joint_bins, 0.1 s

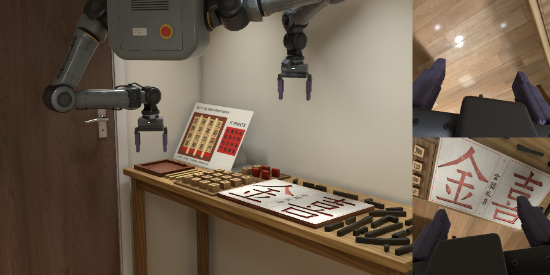R joints -32 106 16 130 -68 0 137, 325 -399 382, 0 0 -100, 0 -100 0, 94. L joints -31 21 -30 129 -5 -92 58, 182 133 182, 0 0 -100, 30 -96 0, 94. Torso joints 718. Base. Camera -2037 -868 692, 93 32 -19, 33 -94 -2

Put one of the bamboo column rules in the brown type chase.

128 128 128 128 128 128 128 255 128 128 128 128 128 128 128 255 128 132 131 115
